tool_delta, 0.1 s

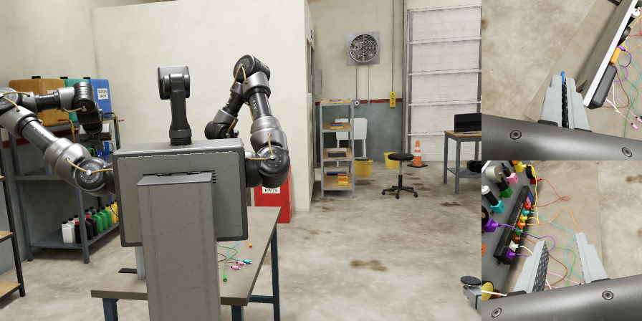R -52 311 1688, -2 47 88, 100 0 2, 33. L -557 209 1627, -10 70 71, 99 0 14, 3. Base. Camera 1584, -1 17 98, 100 5 0

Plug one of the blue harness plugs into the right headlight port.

R500500500 L512518448506499494501 B500500500
